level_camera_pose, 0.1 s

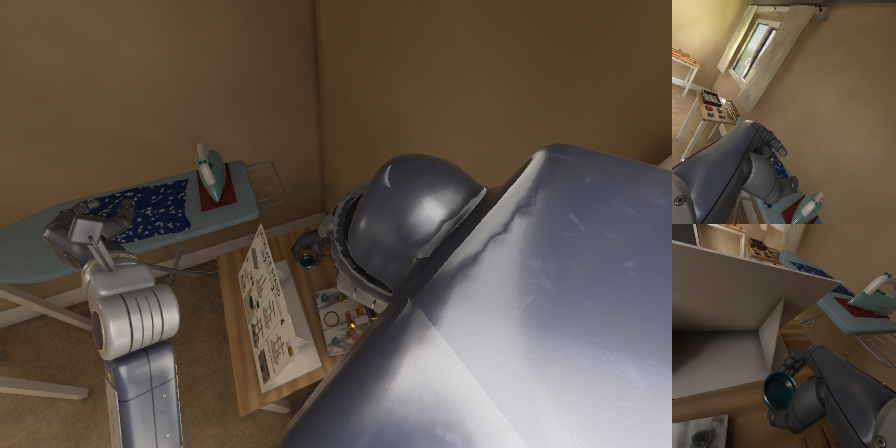R -101 797 459, -8 95 -30, -97 0 26, 50, tips 15 13 124, 24 78 125, 6 78 125, -10 42 56, -22 42 51. L -369 313 282, -17 23 96, 98 15 13, 19, tips 15 -23 125, 15 -71 126, 6 -43 75, -10 -41 66, -22 -39 59. Base. Head -60 52. Camera 1667, 0 79 61, 100 0 0
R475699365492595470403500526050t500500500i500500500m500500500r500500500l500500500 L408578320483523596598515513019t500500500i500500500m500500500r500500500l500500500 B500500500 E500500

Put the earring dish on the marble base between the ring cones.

R477698358497595469400500509035t501513498i499492499m500492498r500499501l501500500 L408578320483523596598515513020t500501500l500500499
